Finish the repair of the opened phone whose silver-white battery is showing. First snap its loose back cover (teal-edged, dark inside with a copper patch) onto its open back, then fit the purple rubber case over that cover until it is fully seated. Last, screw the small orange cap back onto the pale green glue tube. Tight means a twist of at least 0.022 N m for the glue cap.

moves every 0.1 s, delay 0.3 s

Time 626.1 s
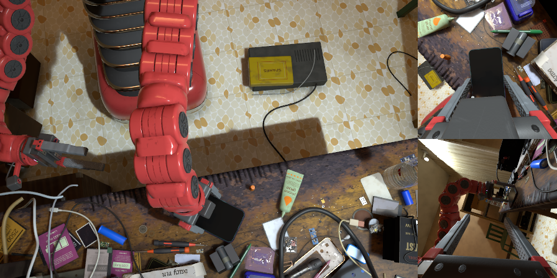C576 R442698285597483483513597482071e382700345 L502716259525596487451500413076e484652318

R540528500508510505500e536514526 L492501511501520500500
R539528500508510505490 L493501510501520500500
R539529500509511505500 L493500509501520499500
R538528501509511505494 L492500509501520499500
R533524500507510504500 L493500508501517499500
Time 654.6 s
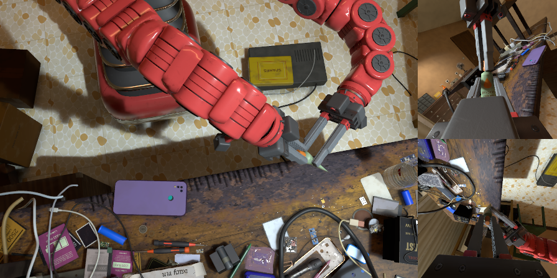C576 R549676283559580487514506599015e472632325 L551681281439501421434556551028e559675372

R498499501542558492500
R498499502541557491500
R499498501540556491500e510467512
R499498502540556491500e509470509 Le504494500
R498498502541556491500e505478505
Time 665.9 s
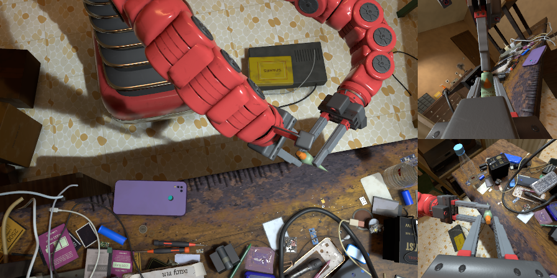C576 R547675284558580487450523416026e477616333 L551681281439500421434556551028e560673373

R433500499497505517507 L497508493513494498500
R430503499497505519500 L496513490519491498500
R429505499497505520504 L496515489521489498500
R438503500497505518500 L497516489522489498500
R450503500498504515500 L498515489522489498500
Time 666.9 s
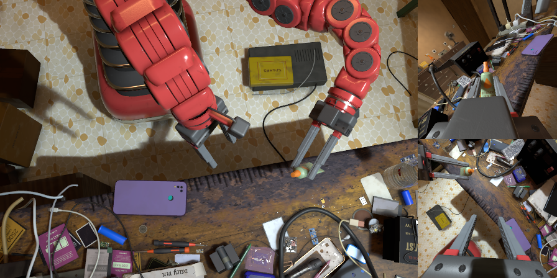C576 R508673284527594477439499421050e467622342 L550690275455537419426536557028e547676366

L498514491522489497500
L498514491522489497500
L497514491522489498500
L497515492522489498500
L497515493523489498500
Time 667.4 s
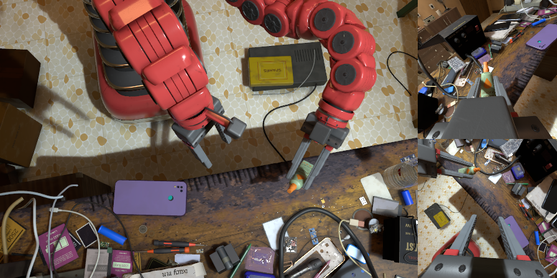C576 R507673284526594477438498421050e466623341 L549697271468561428419522554028e542671357

L496514494523489497500
L496513494522489497500
L497513494521489497500
L498514495520490497500
L497515495519491497500
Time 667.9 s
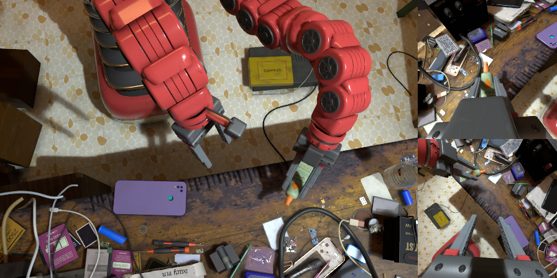C576 R507673284526594477438498421050e466623341 L548703268479581446412509547028e538663345

L497518496516492497500
L497523498511494498500
L499526500
L499525502503499499500
R499499501 L500518501
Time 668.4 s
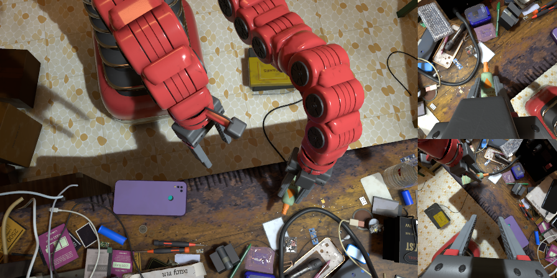C576 R507673284526594477438498421050e466623341 L548711266487593465407501537028e534654334

L499511501
hold
hold
hold
hold
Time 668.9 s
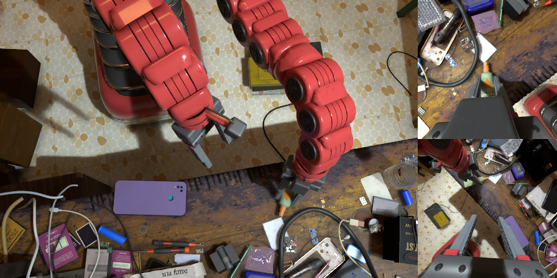C576 R507673284526594477438498421050e466623341 L548718266488594467407501536028e533656333

hold
hold
R499499500 L499500501
hold
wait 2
L500500501500500500512
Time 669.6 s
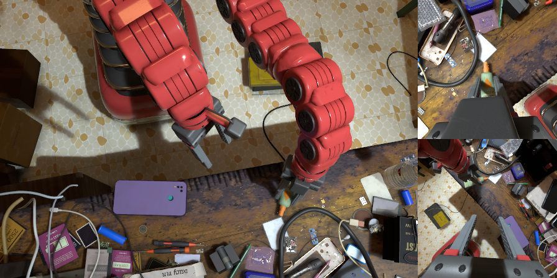C576 R507673284526594477438498421050e466623341 L547718266488594467407501536028e533657333

hold
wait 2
L499497501
L500487505
L502476508500500500503
L503463512
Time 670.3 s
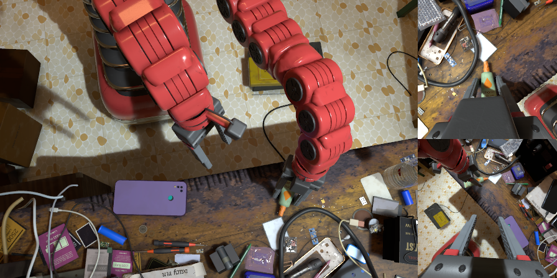C576 R507674284526594477438498421050e466623341 L548719266488594467407501536040e534657333

L504454513500500500504
L504447514
L504444514
L503450512
L502459510
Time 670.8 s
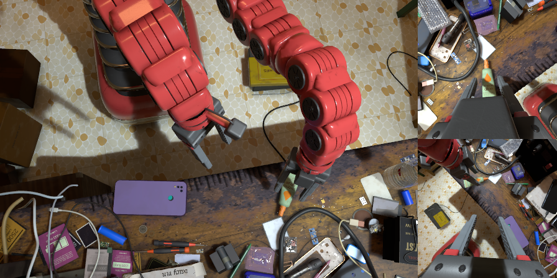C576 R507674284526594477438498421050e466623341 L549708269488593466407501536047e535653335

L501472507e505477500
L500483505501500501503
L500489503
hold
hold
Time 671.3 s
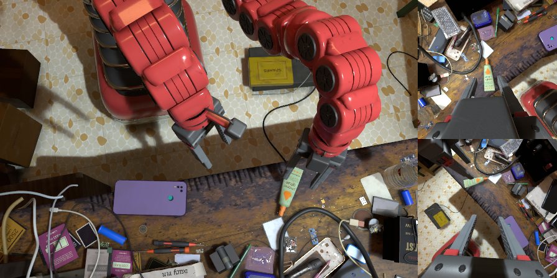C576 R507674284526594477438498421050e466623341 L551692273488594467407501536047e537646336

hold
L499498500
hold
hold
hold
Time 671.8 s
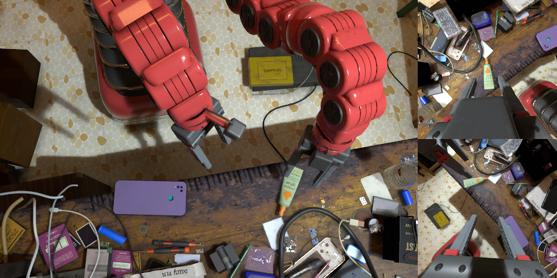C576 R507674284526594477438498421050e466623341 L550690274488594467407501536050e537644336

L499498501
hold
hold
L499497501
hold
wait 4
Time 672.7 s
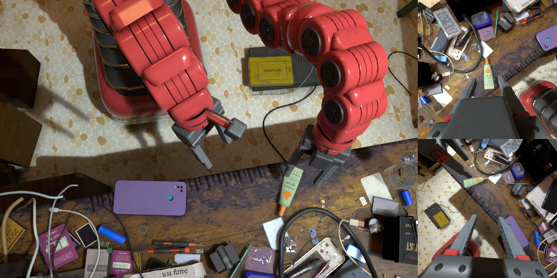C576 R507674284526594477438498421050e466623341 L551690274488594467407501536050e537644336

hold
hold
hold
hold
hold
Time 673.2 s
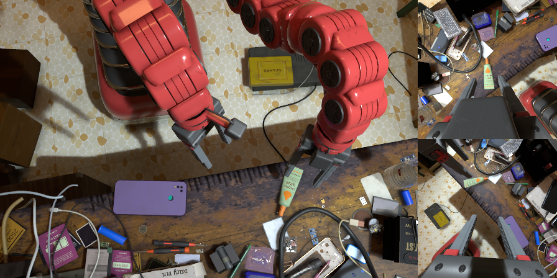C576 R507674284526594477438498421050e466623341 L551690274488594467407501536050e537644336

hold
hold
hold
hold
hold
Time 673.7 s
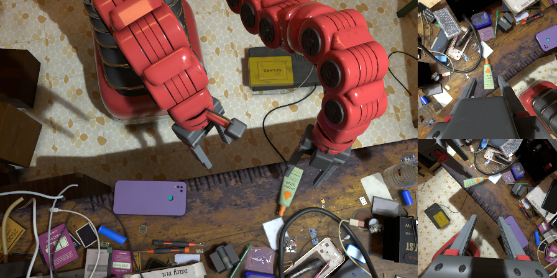C576 R507674284526594477438498421050e466623341 L551690274488594467407501536050e537644336

done
